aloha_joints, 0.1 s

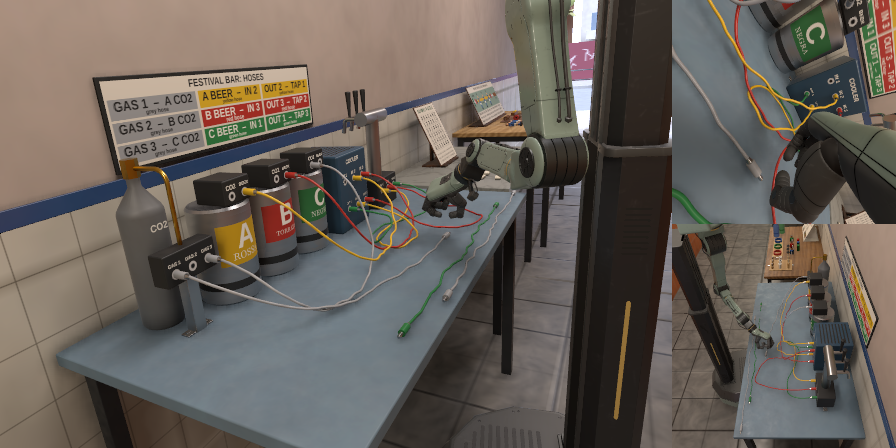R joints 68 -25 114 25 -48 -76, 265 -303 867, -7 -48 -87, 98 -18 2, 8, tips 22 37 129, 23 76 131, 8 52 90, -14 49 80. Torso joints 788. Base. Camera 130 1064 1309, 32 -90 -31, -95 -31 -9
[1.180, -0.437, 1.991, 0.428, -0.831, -1.333, 0.07, 0.022, 0.037, 0.129, 0.023, 0.076, 0.131, 0.008, 0.052, 0.090, -0.014, 0.049, 0.080, 0.788, 0.000, 0.000, 0.000]

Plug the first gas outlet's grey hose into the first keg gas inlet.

[1.173, -0.441, 1.976, 0.428, -0.796, -1.339, 0.06, 0.022, 0.037, 0.129, 0.023, 0.075, 0.131, 0.008, 0.052, 0.090, -0.014, 0.049, 0.080, 0.788, 0.000, 0.000, 0.000]
